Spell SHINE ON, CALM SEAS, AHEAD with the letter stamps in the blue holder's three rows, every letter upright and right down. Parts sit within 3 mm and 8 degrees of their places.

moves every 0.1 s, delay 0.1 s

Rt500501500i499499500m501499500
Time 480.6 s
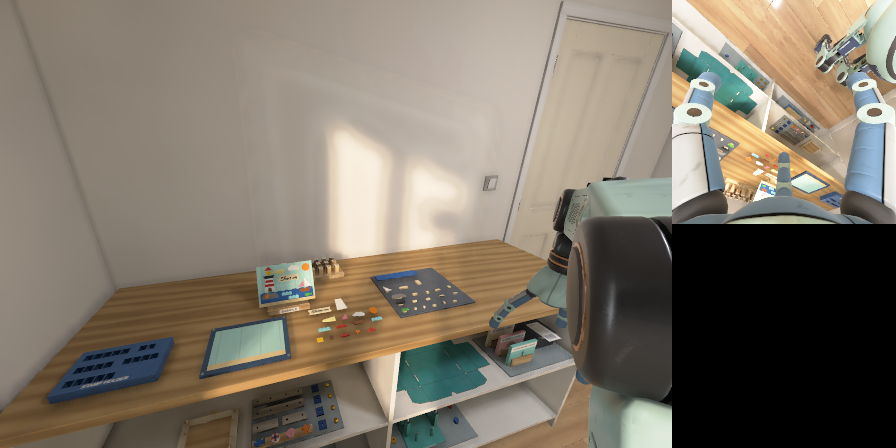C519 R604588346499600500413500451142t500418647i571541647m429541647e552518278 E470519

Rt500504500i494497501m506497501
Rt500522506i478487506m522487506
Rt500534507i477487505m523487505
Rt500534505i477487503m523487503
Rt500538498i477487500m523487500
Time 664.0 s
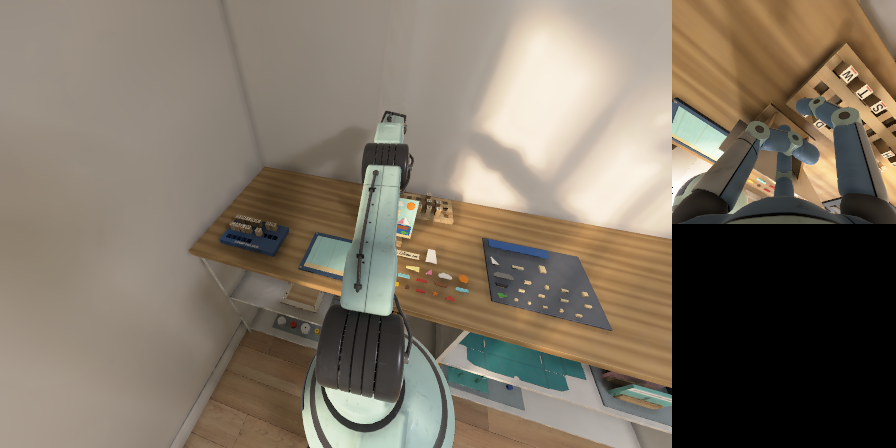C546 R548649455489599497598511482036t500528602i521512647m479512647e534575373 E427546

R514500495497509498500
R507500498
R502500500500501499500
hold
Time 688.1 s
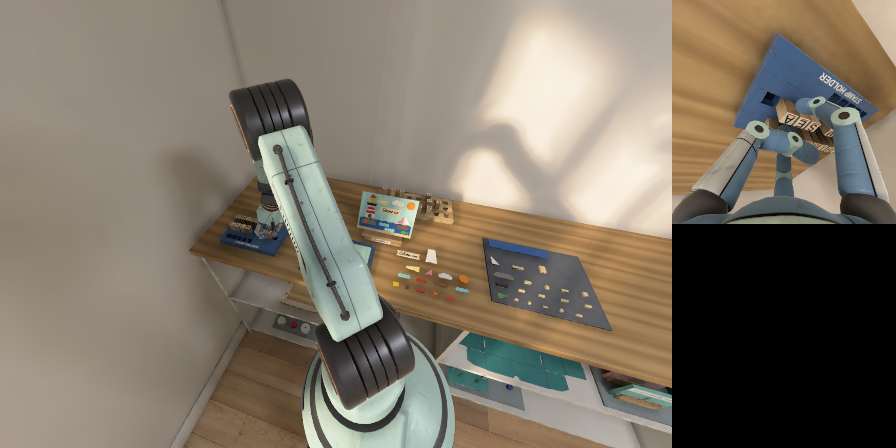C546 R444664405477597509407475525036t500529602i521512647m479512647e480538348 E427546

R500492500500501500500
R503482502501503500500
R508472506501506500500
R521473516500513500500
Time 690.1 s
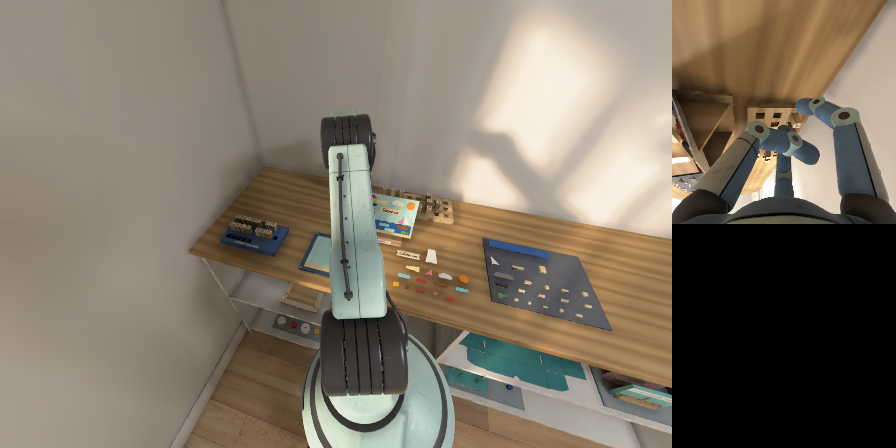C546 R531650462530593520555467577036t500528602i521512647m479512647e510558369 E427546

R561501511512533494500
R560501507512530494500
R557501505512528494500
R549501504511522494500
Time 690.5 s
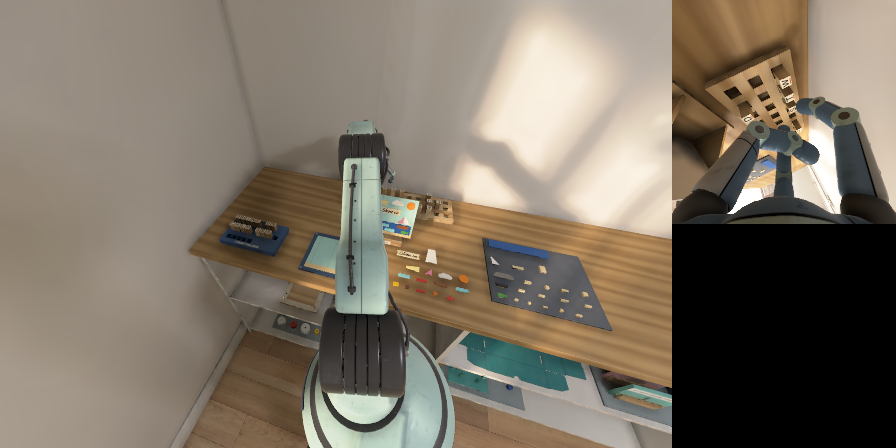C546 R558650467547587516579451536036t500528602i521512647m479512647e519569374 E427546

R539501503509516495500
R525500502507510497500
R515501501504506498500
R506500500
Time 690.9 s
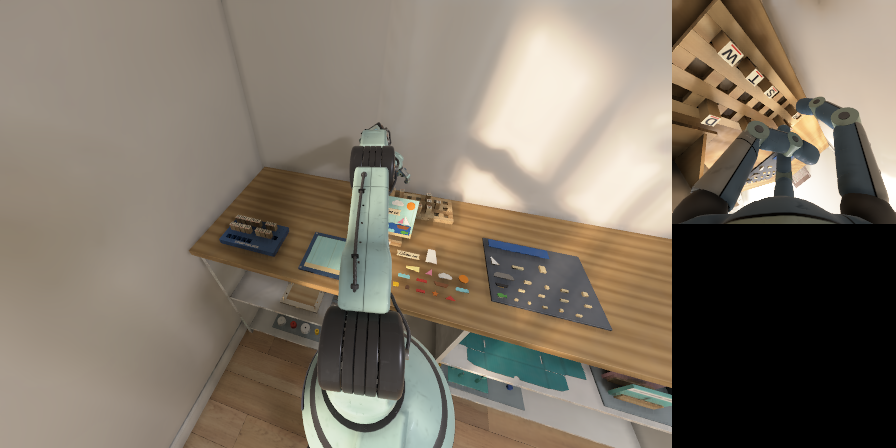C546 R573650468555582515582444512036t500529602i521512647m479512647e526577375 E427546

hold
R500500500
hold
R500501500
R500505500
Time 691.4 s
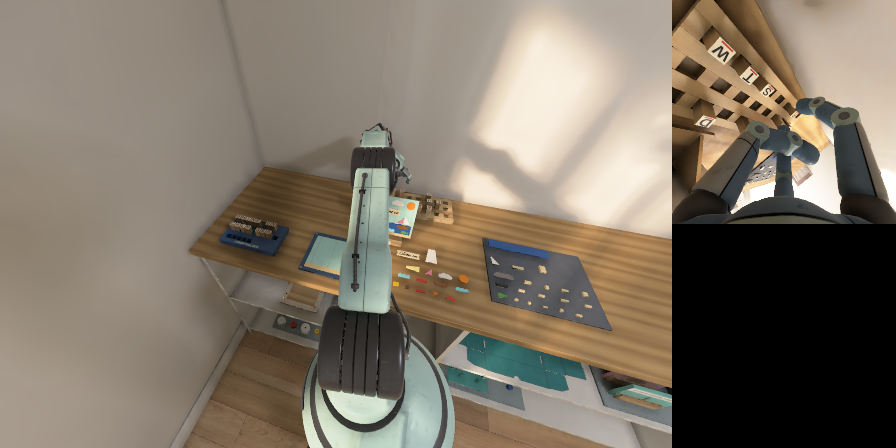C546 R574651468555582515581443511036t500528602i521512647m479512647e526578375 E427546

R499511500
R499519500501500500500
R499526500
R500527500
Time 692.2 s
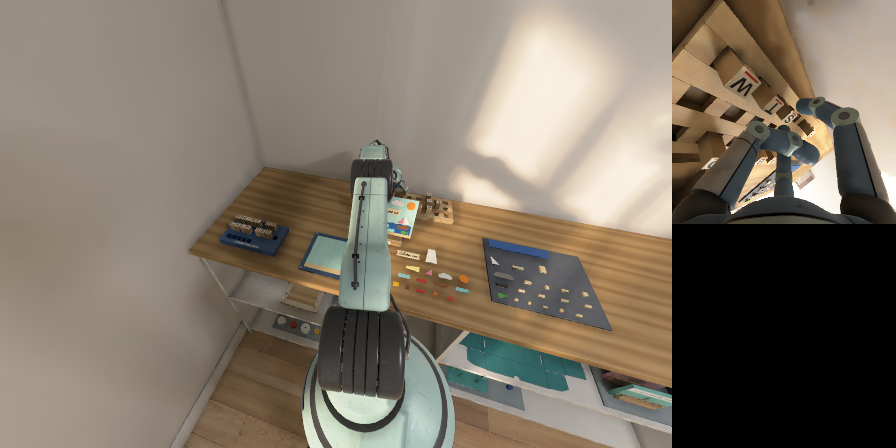C546 R574667468556582515581443510036t500528602i521512647m479512647e526588377 E427546

hold
R500500500
hold
Ri496497501m504498501
Ri497498501
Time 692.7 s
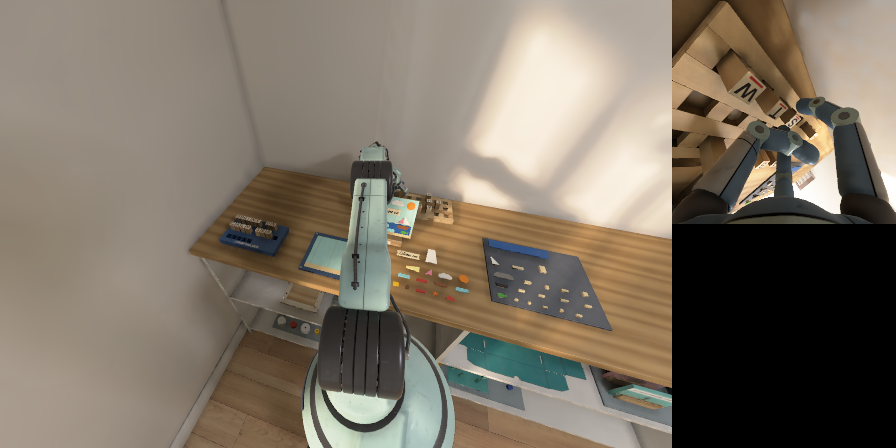C546 R574667468556582516581443510035t500528602i520512647m479512647e526588377 E427546

Ri497498501
Ri496498500m504498500
Ri496498500m504498500
Ri496498500
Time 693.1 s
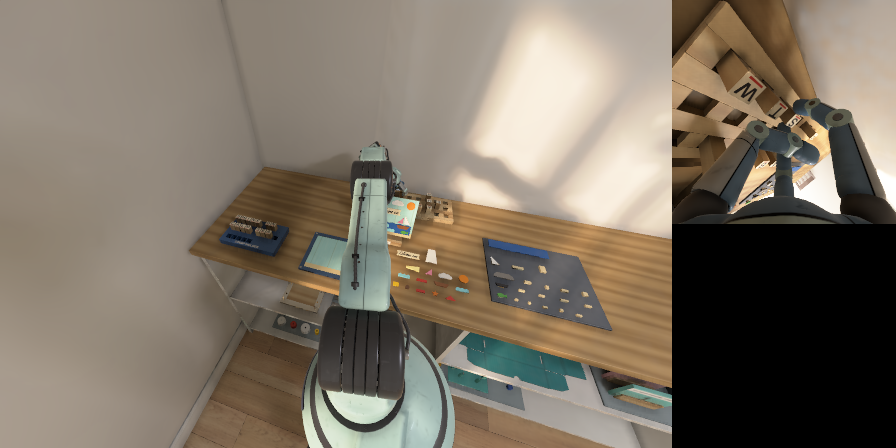C546 R574667468556582516581443510030t500529602i517510648m483510648e526588377 E427546

Rm504498500
Ri496498500
Rm504499500
Ri496497500m505500500
Ri495497499
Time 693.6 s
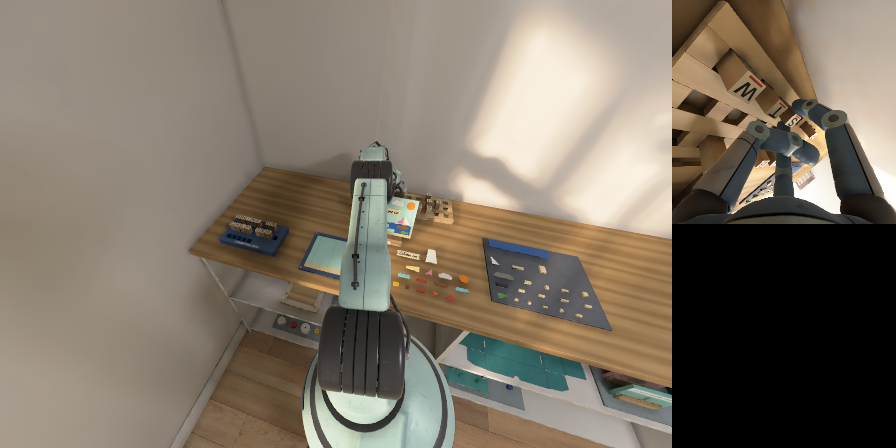C546 R574667468556582516581443510028t500528602i516509650m484509650e526588377 E427546

Rm506500499
hold
R500500500
R500495500
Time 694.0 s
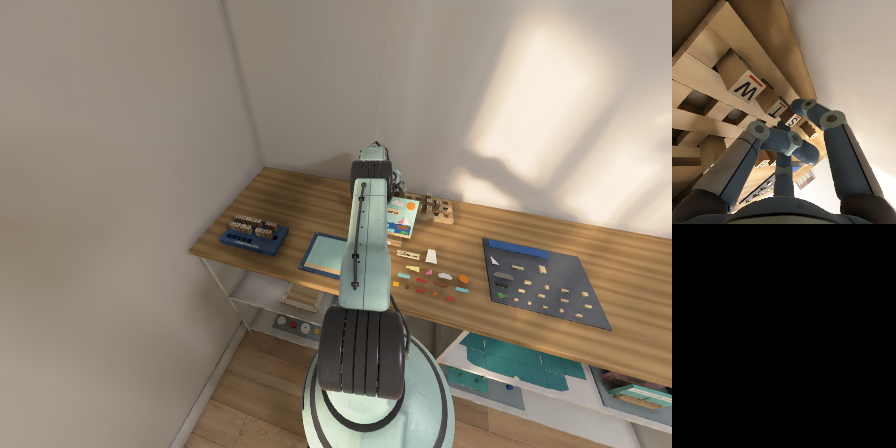C546 R574667468556582516581443510027t500528602i516509650m484509650e526588377 E427546

R500488501500500501500
R500476500500499501500
R496466500499497501500
R480465499494489503500
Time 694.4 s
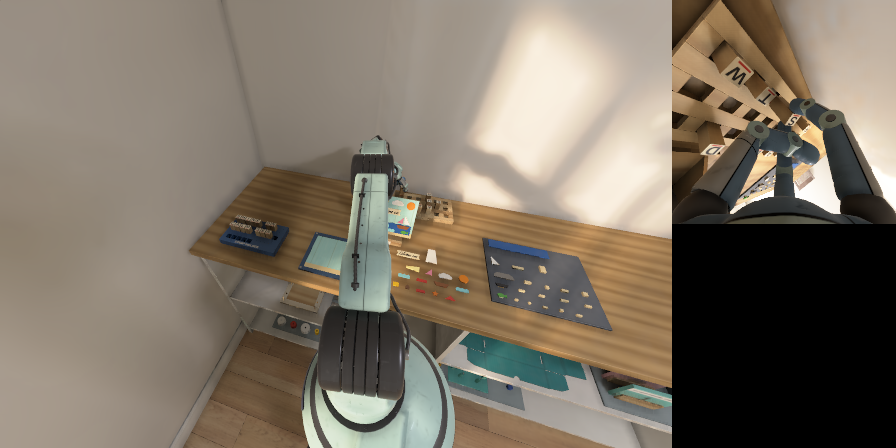C546 R574660468555582516582444511027t500528602i516507650m485510650e526583376 E427546

R463470498489479506500
R448481496486471507500
R440492495484466508500
R438498493484463510500
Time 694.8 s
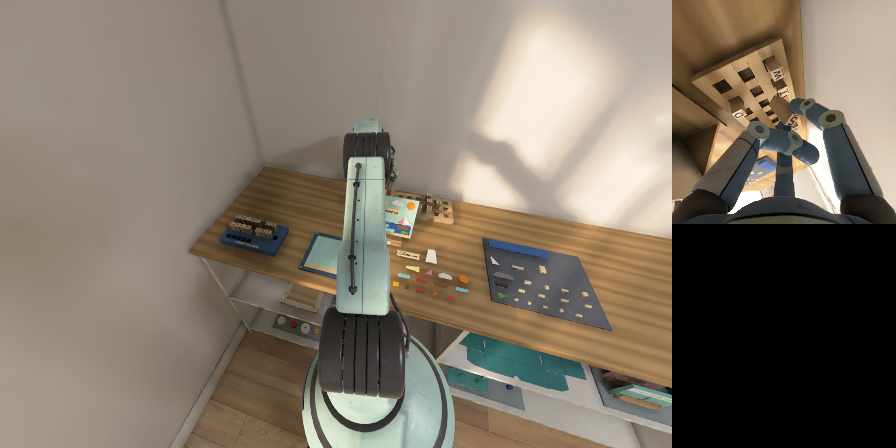C546 R556649466541589519576455548027t500528602i516507650m485510650e521568373 E427546

R442500490485462510500
R444500486487460511500
R446500482489459511500
R449500479491460511500
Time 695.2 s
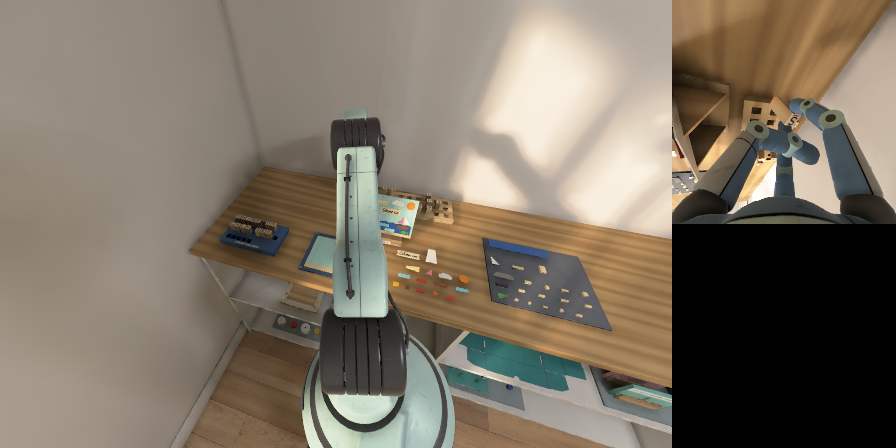C546 R530649461517597517538478590027t500529602i516507650m485510650e515560370 E427546

R451500476493460512500
R451500472495459513500
R452501470497459513500
R453501467500459514500
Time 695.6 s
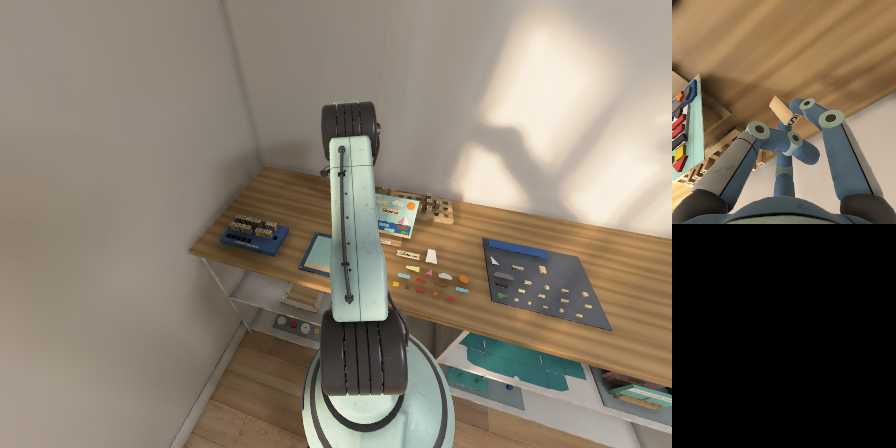C546 R507649450491599511482488598027t500528602i516507650m485510650e511551366 E427546

R453501464502460515500
R452500461504460515500
R451501459507461516500
R451501458509463515500
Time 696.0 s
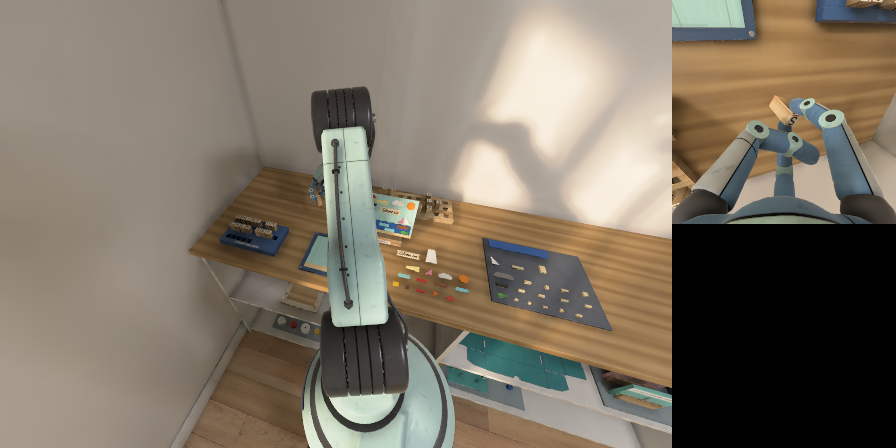C546 R485649434466594503433474570027t500528602i516507650m485510650e507543360 E427546

R451501458510466514500
R452501458511468514500
R454501460510472512500
R460501465509477510500
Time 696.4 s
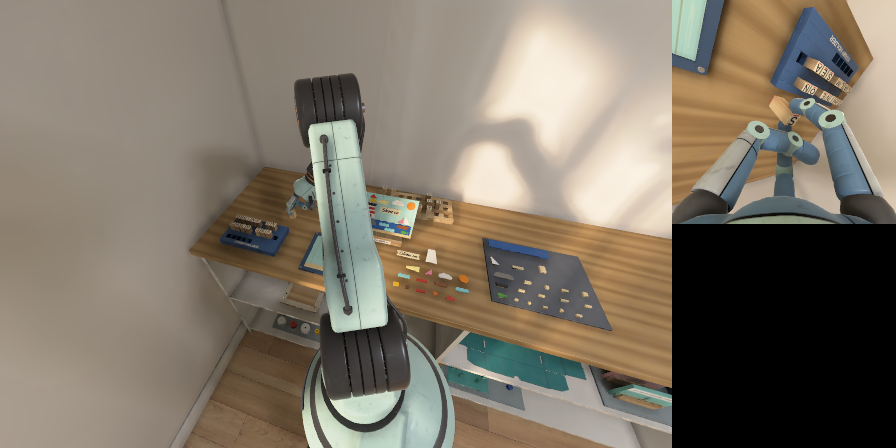C546 R461649413447585496417449520027t500528602i516507650m485510650e499536354 E427546

R468501473507483507500
R478501481504489505500
R487500489502493503500
R494500495
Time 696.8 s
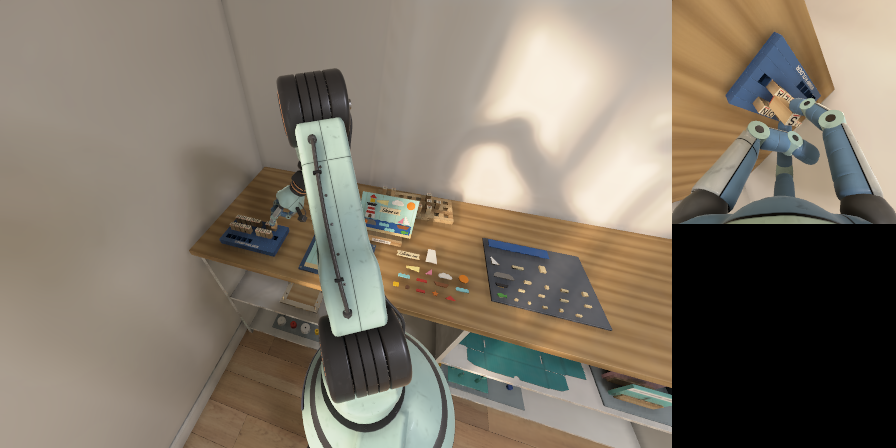C546 R451649404442581492419442500027t500528602i516507650m485510650e495535351 E427546

hold
hold
hold
R500502500499502500500
R499505500498505500500
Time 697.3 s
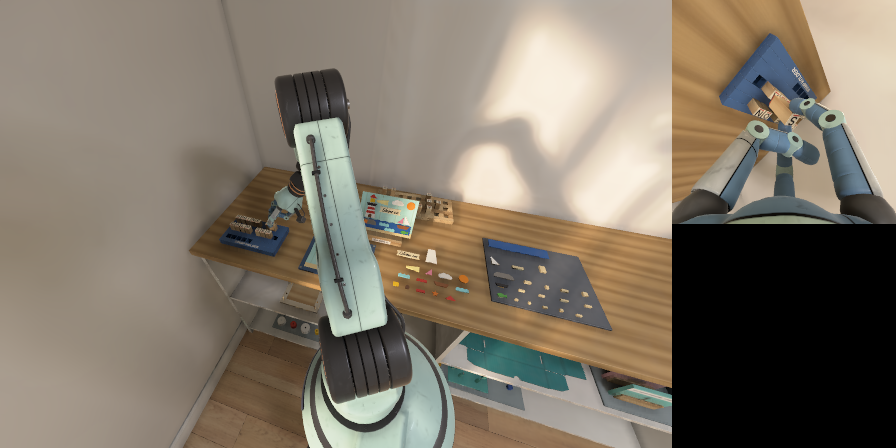C546 R450649404442581491419441500027t500529602i516507650m485510650e495535351 E427546

R499506500498509499500
R499506500497512498500
R499508499496514498500
R499511499496514499500
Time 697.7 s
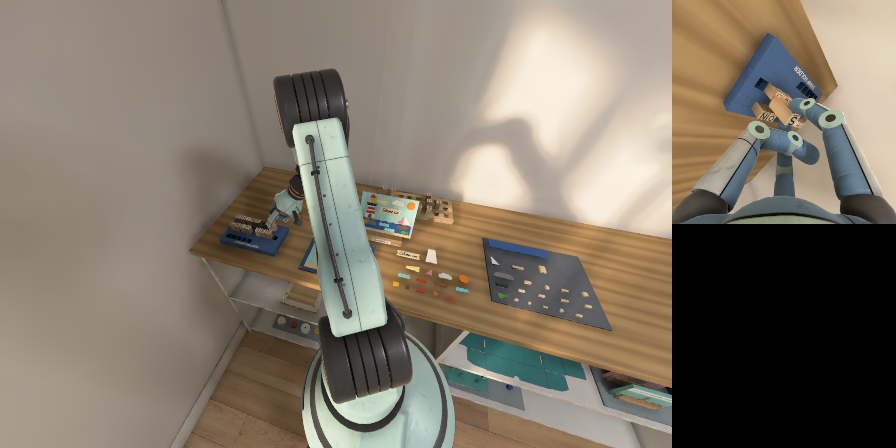C546 R450651404442581496419443512027t500528602i516507650m485510650e495535351 E427546

R500518499498508499500
R500523500
R500521500
R500515500
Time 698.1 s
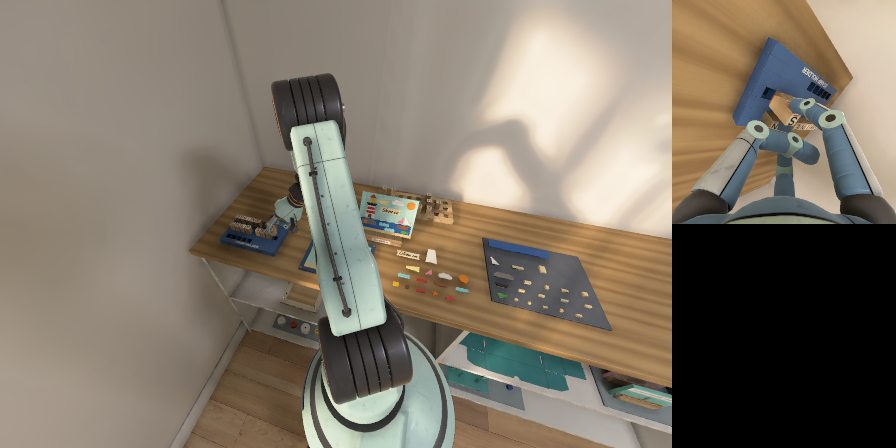C546 R450660404443582500420445524027t500528602i516507650m485510650e493539354 E427546

R500508500500501500500
hold
hold
R500501500
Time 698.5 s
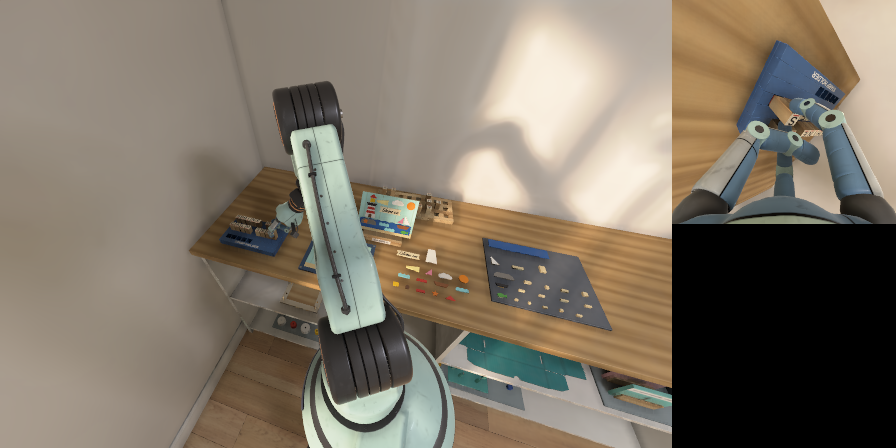C546 R450663404443582500420445525027t500528602i516507650m485510650e493540355 E427546

R501503500
R501506500
R500507499
R500506499
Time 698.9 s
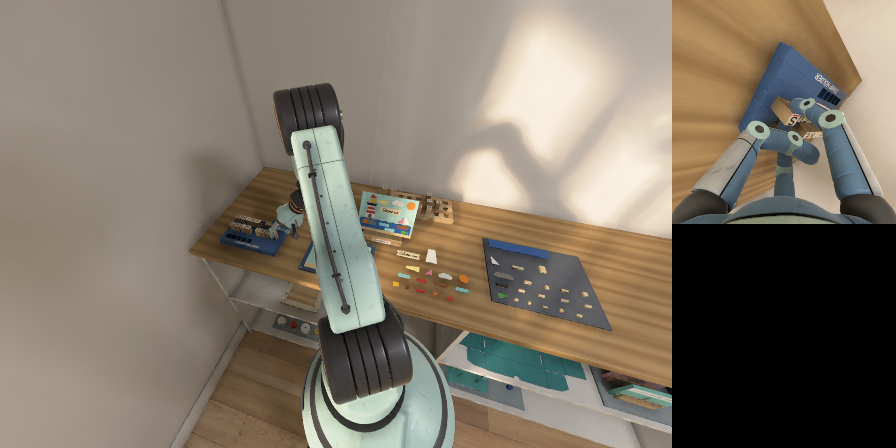C546 R450665404443582500421445525027t500528603i516507650m485510650e493542356 E427546

R500504500
hold
R500501500
hold
hold
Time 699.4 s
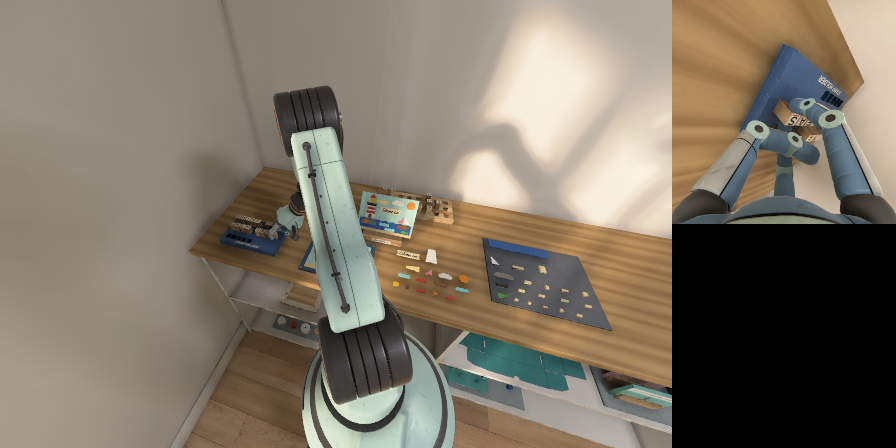C546 R450666404443582500420444524027t500529602i516507650m485510650e492542357 E427546

Ri504503500m498501500
Ri507504500m496502500
Ri509505500m495503500
Ri505503500m497502500
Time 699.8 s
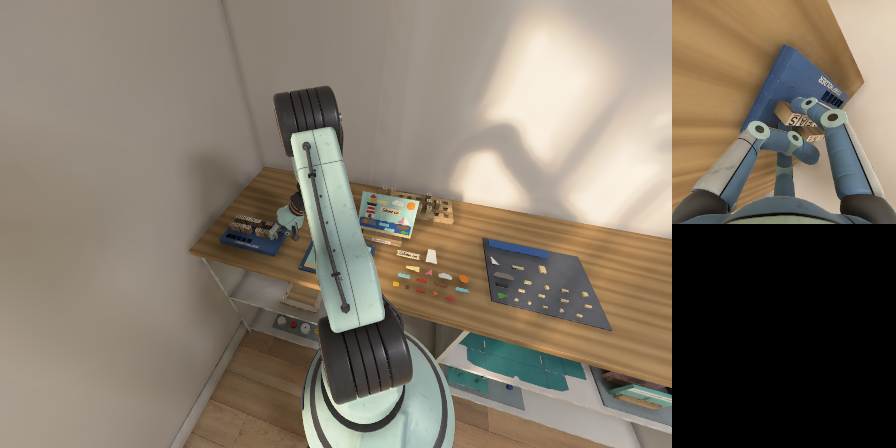C546 R450666404443582500420445524032t500528602i520509650m482511650e492542357 E427546

Ri500501498m498500498
Ri498501498m498500498
Ri498501498m498500498
Ri500501498m499500498
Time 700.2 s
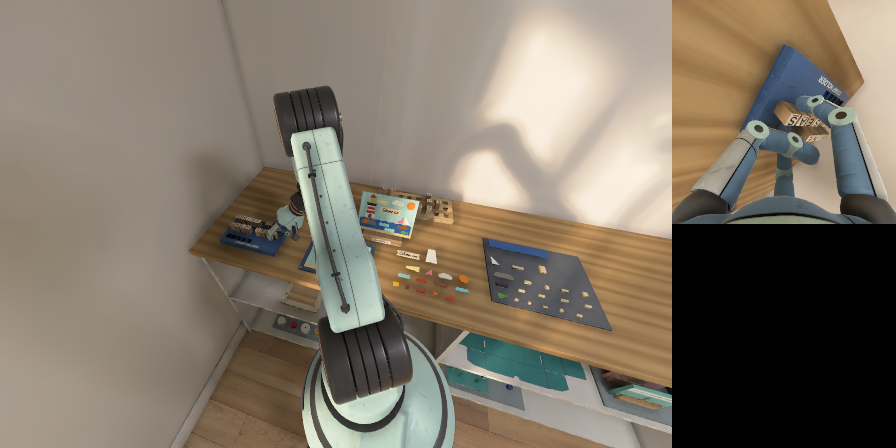C546 R450666404443582500420445524035t500528602i522511649m480512649e492542357 E427546

hold
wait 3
R500499500m499500500
R500498500
R500497500
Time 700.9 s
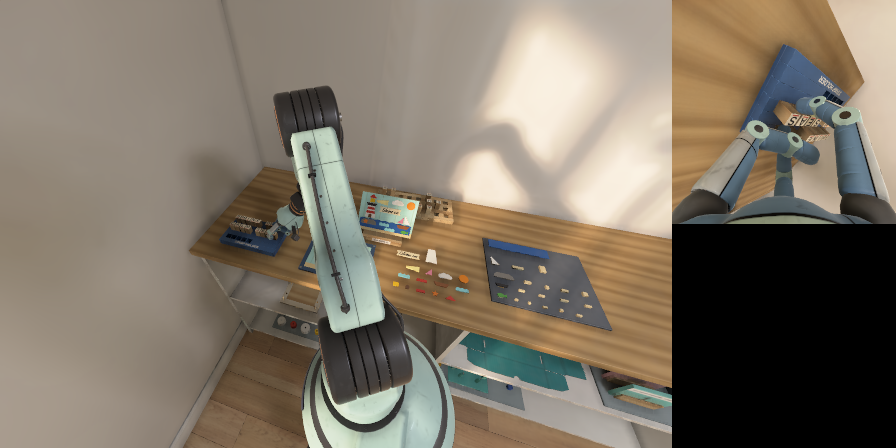C546 R450666404443582500420445524035t500528602i522512647m479512647e492542357 E427546

R500496500
R500495500
R500491501
R503479502500502500500
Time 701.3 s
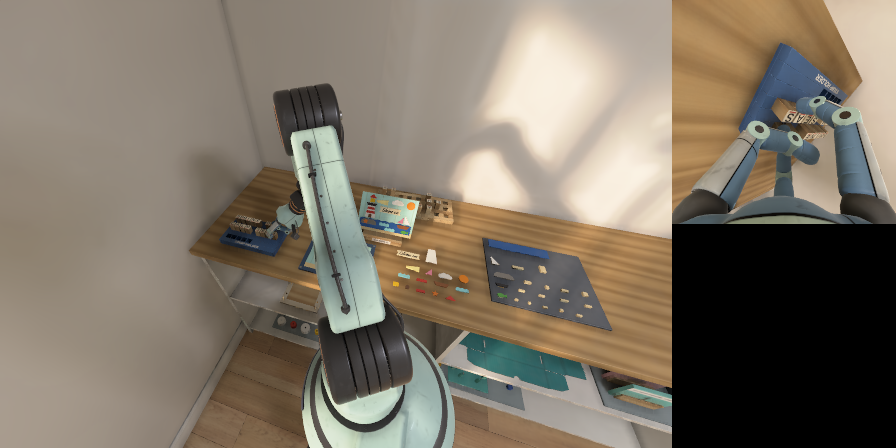C546 R450664404443582500420445524036t500528602i522512647m479512647e493541356 E427546

R508468506499506500500
R521468517496512500500
R534475528493518500500
R544484538491522499500
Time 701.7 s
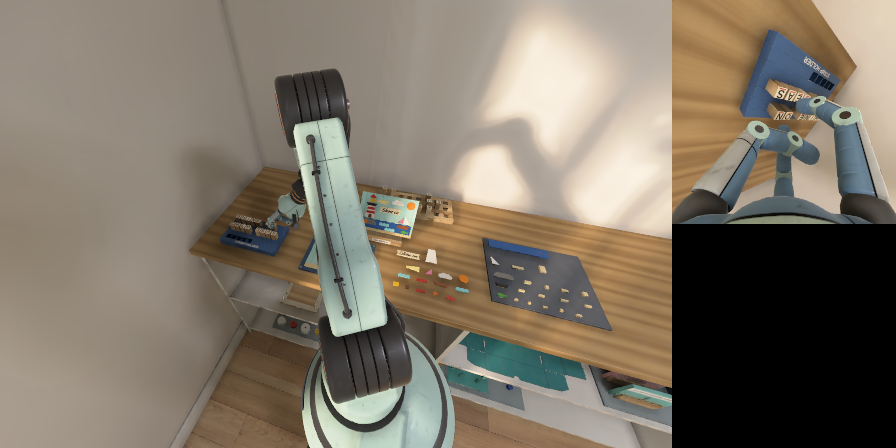C546 R454653408443582504423445533036t500528602i522512647m479512647e496534352 E427546

R549493542488525498500
R550497543487527497500
R550497543487528497500
R550497543487529496500
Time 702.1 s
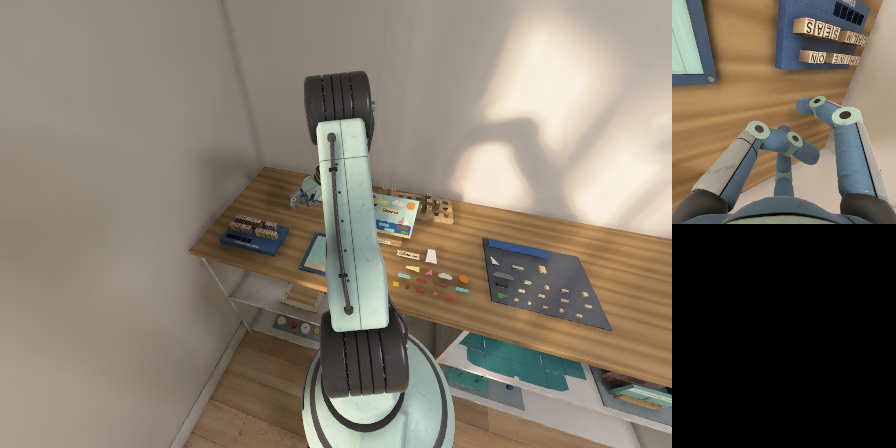C546 R475648425448585510441456567036t500528602i522512647m479512647e506537355 E427546

R551497543488531495500
R550497543489532495500
R550497543489534495500
R549498543491535494500
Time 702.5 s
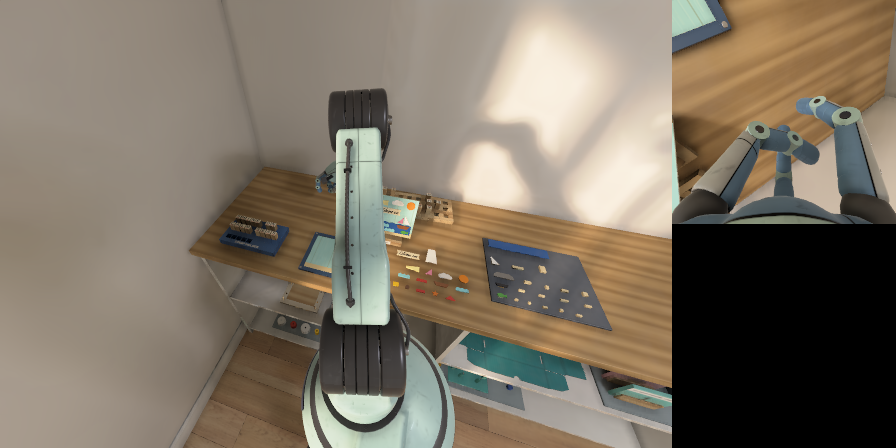C546 R500647446460591515481476595036t500528602i522512647m479512647e517548364 E427546

R550498541493536493500
R554498529492538493500
R558499513491540493500
R560501497490540493500
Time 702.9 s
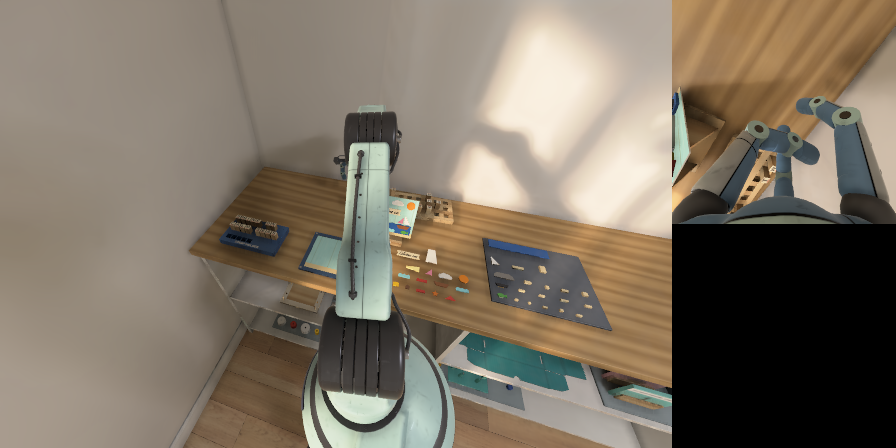C546 R524646461479596518534490594036t500529602i522512647m479512647e525558369 E427546

R561502486489541492500
R561502482490542491500
R560503482492541491500
R561504481494540490500
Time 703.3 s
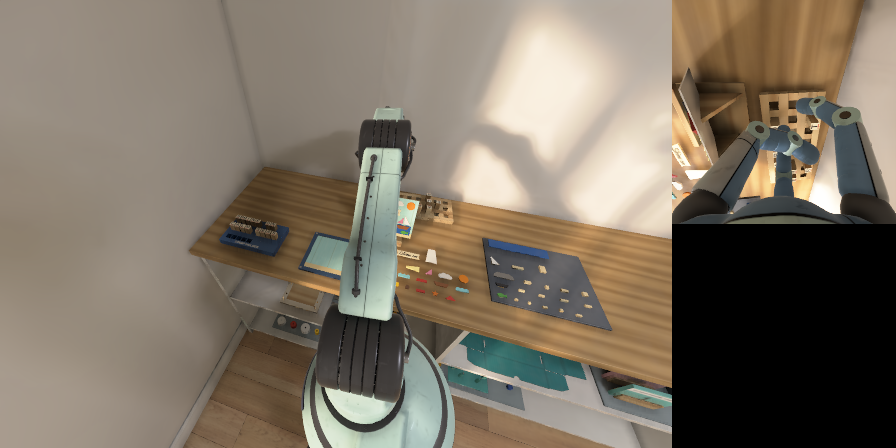C546 R552647455500600510581495558036t500528602i522512647m478512647e532561369 E427546

R562505480495540490500
R562504480497538489500
R559504481499534489500
R550503485500527491500
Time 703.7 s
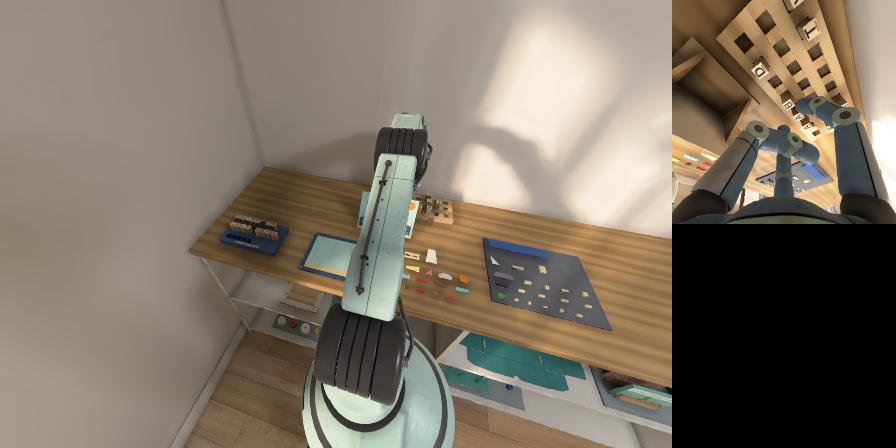C546 R576648447515599500598485511036t500528602i522512647m478512647e539565368 E427546

R541504487500521493500
R528503491501514495500
R516501495501508497500
R506500498500503498500
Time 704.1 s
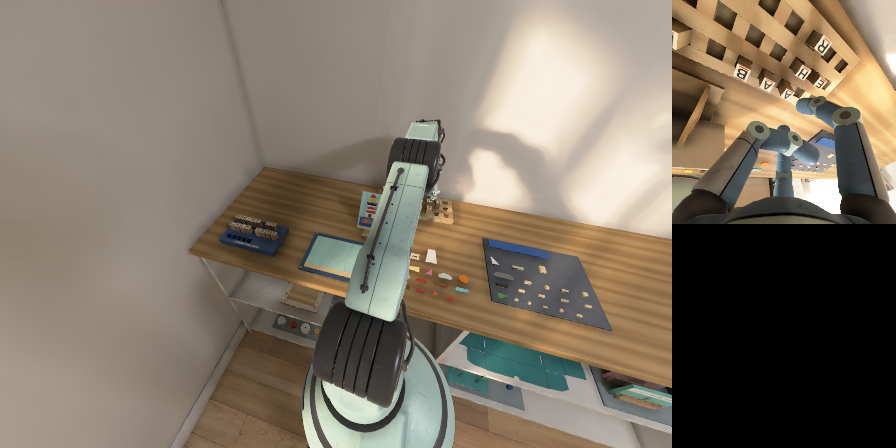C546 R595650441524597494595475478036t500528602i522512647m478512647e546570368 E427546

hold
hold
hold
R501504501
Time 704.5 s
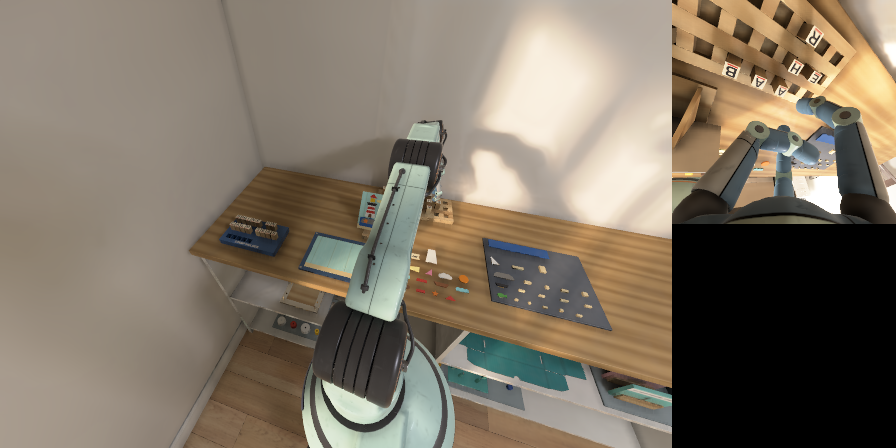C546 R597650441525596493593474476036t500528602i522512647m478512647e547570368 E427546

R501510501
R501520501501501500500
R501526501
R500527500
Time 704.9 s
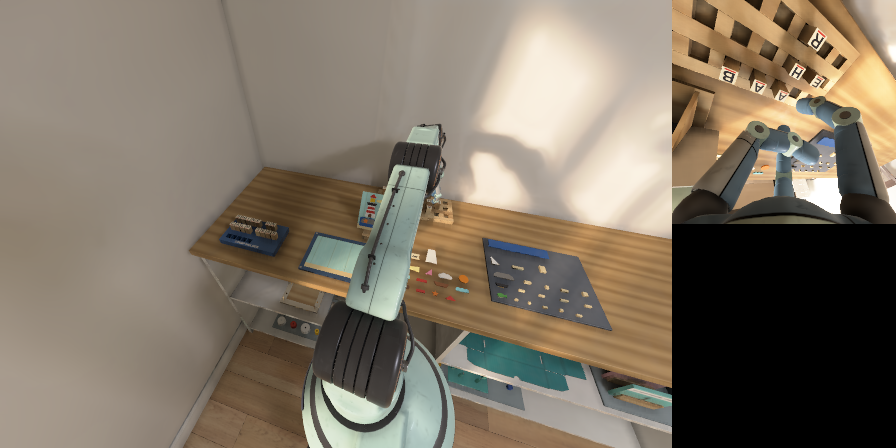C546 R597654441525597493593474475036t500529602i522512647m478512647e547573368 E427546

R500523500
R500517500
R500512500
R500506500
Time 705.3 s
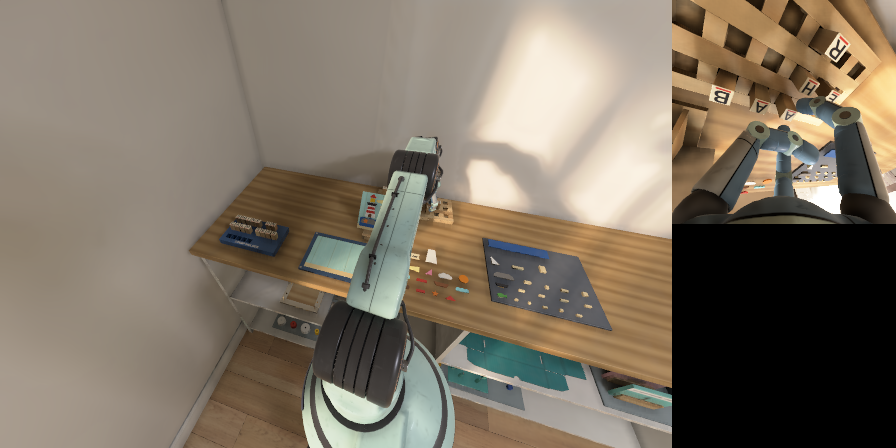C546 R597665441525597494593474475036t500528602i522512647m478512647e548579370 E427546

hold
hold
hold
hold
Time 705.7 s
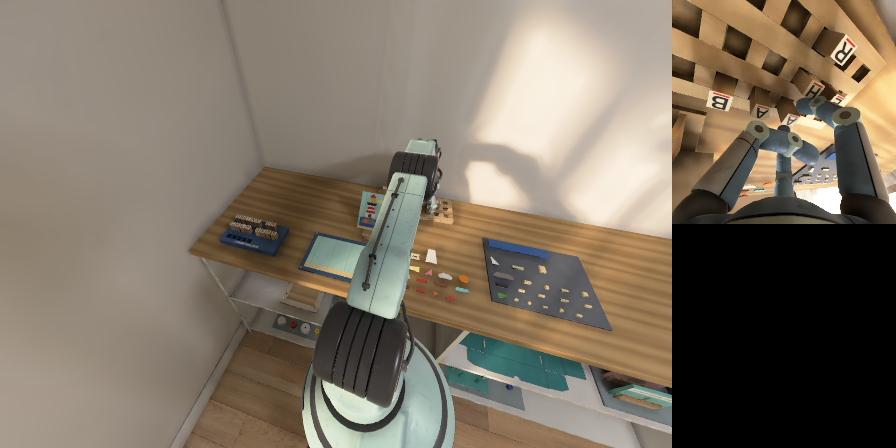C546 R597666441525597494593474475036t500529602i522512647m478512647e548579370 E427546

Ri496498500m505498500
Ri496498501m504498501
hold
Ri496498501m504498501
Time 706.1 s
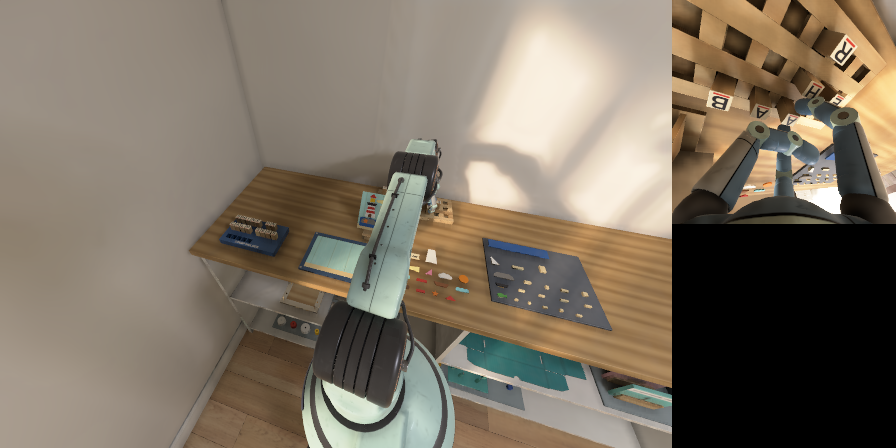C546 R597666441525597494593474475032t500528602i519511647m482511648e548579370 E427546

hold
Ri496498500m504498500
Ri496498500m504498500
hold
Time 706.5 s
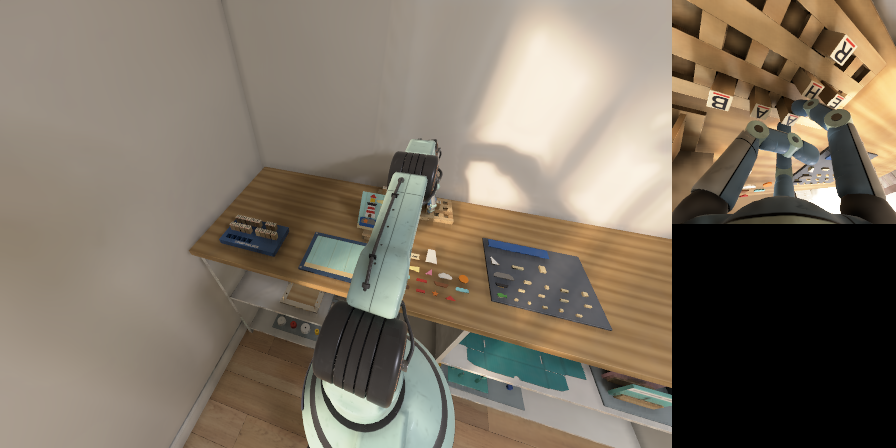C546 R597666441525597494593474475027t500528602i516509648m484509649e548579370 E427546

Ri496498500m504498500
R499501500500500501500i496499500
Rm505498499
Ri494499499
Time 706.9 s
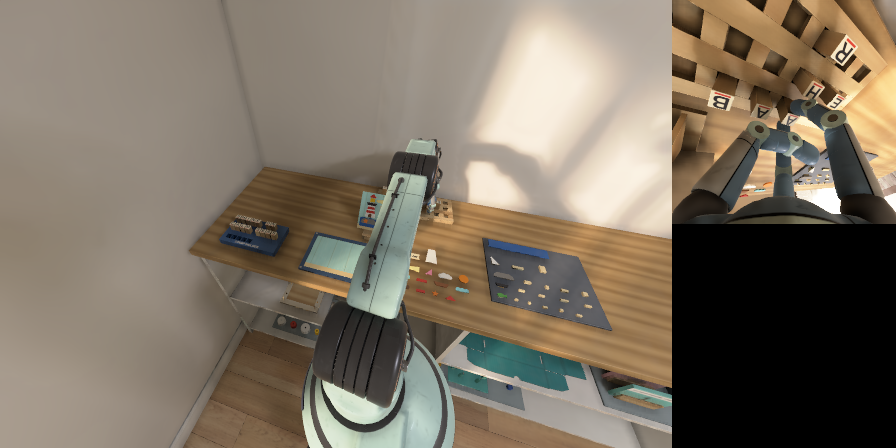C546 R597666441525597494593475475026t500528602i516508650m485508650e548579370 E427546

R500499500m505499499
R500495500
R500488500
R500477500
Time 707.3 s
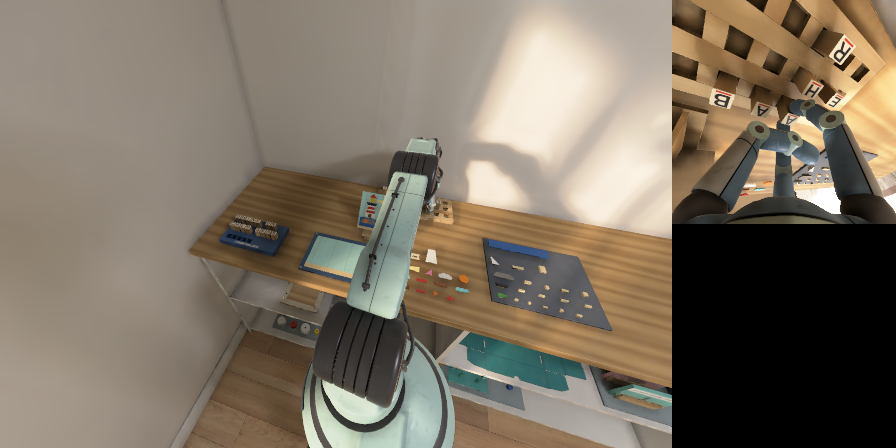C546 R597664441525597494593475475026t500528603i515508650m485508650e548578370 E427546

R497467501500498500500
R483465505500492500500
R466470510500486500500
R450480515500481500500
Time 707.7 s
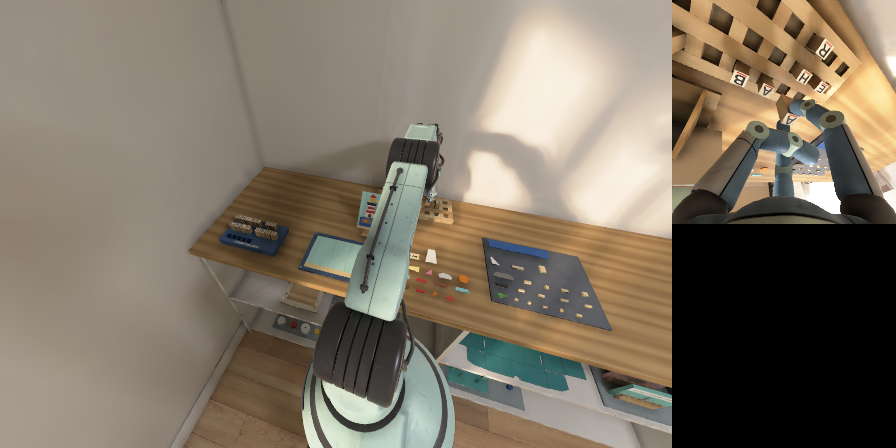C546 R592651443525597496595475483026t500529602i515508650m485508650e545570368 E427546

R441491518499477500500
R438497519499475500500
R437500518500474500500
R438500516500473500500
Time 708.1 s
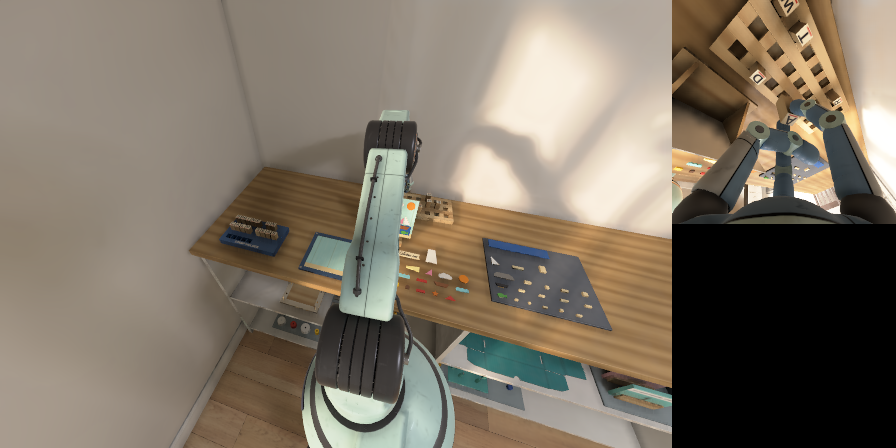C546 R567647451525597504595474517026t500528602i515508650m485508650e532560368 E427546

R438499514500472500500
R437500510500472501500
R437500506500471501500
R436500501500470501500
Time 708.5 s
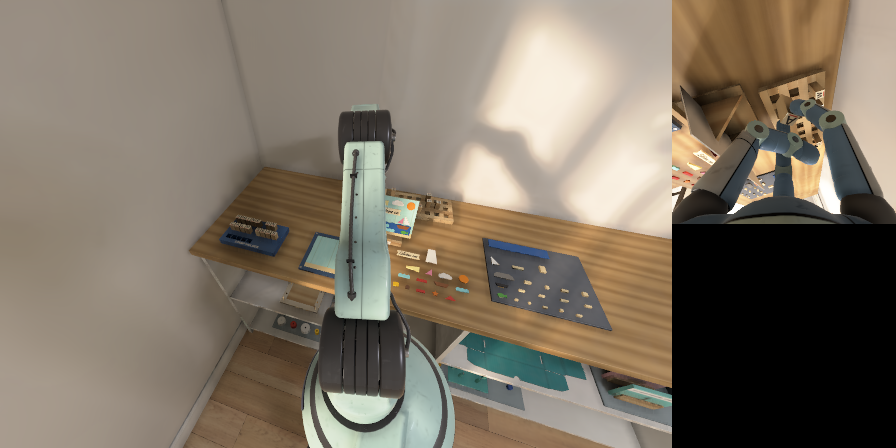C546 R539647456521597514580474555026t500529602i515508650m485508650e519555368 E427546

R435500497500470501500
R437499493500470500500
R438500488500470500500
R438500484500469501500
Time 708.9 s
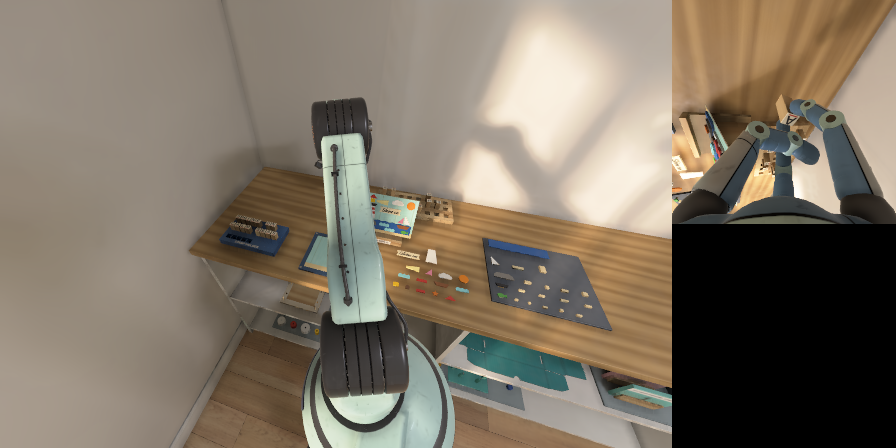C546 R507647454512597523542474587026t500528602i515508650m485508650e504547362 E427546

R439500480500469501500
R441500477500470500500
R441500474499469500500
R442500472499469501500
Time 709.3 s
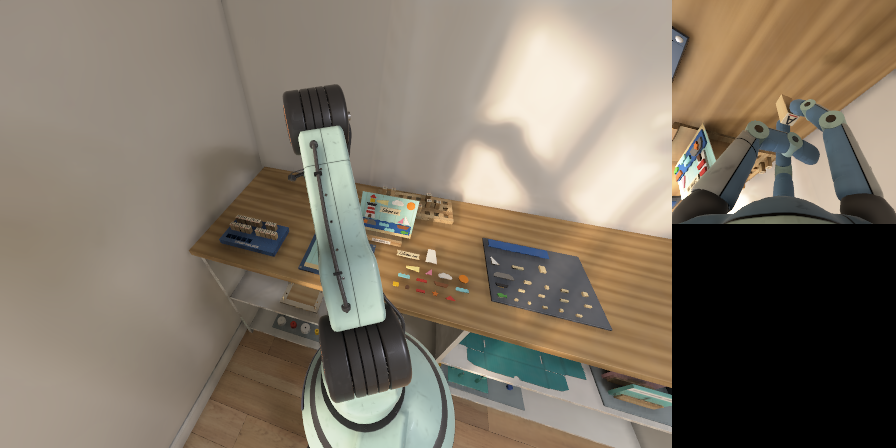C546 R480647444500597526498474597026t500528602i515508650m485508650e494541356 E427546

R443500472500469501500
R444499472500470500500
R444500471499470500500
R442500471499470501500
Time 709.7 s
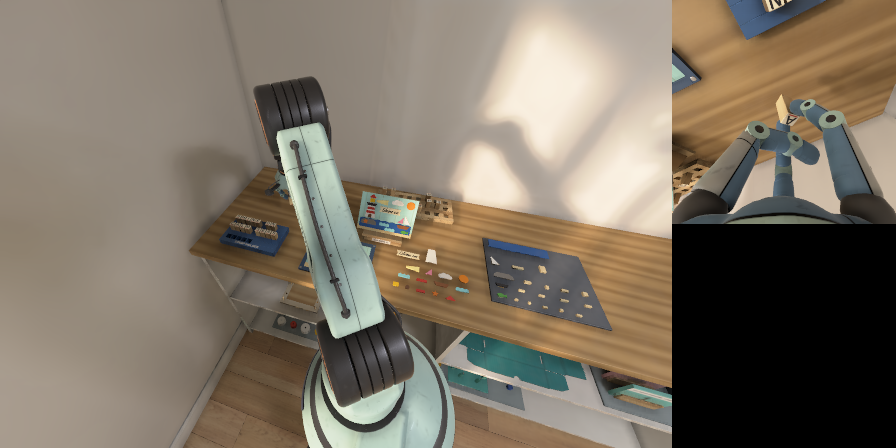C546 R455647431488597523455474585026t500529602i515508650m485508650e485537350 E427546

R442500472499471501500
R442500471499471500500
R443500472500473500500
R444500473500475501500
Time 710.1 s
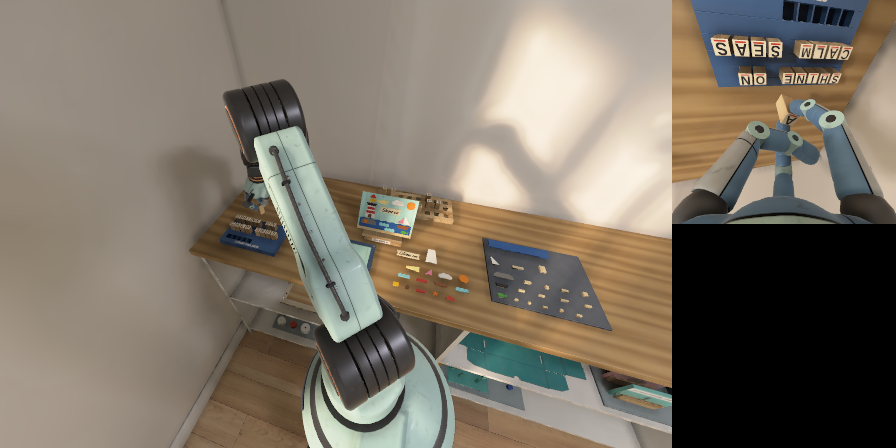C546 R429647419480597516423474559026t500528602i515508650m485508650e475538345 E427546

R447501474500477501500
R455500478500480501500
R464500482499485501500
R476500488499490500500
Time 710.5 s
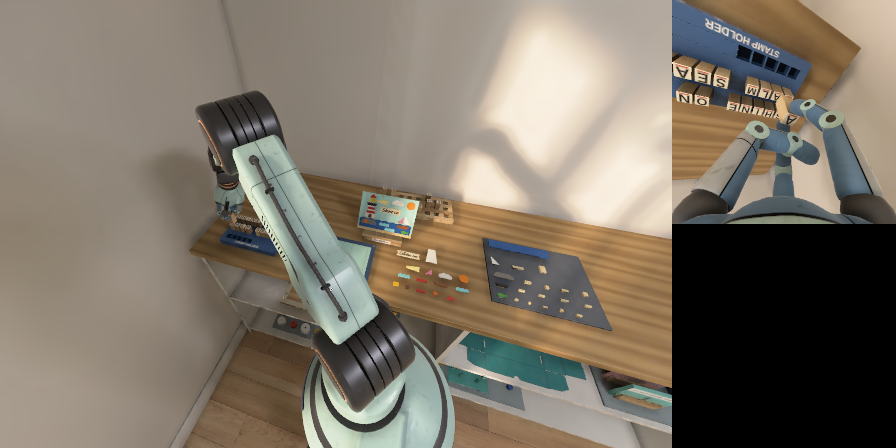C546 R409647409476597509410474534026t500529602i515508650m485508650e467541343 E427546

R485500493500494500500
R493500497
R499500499
hold
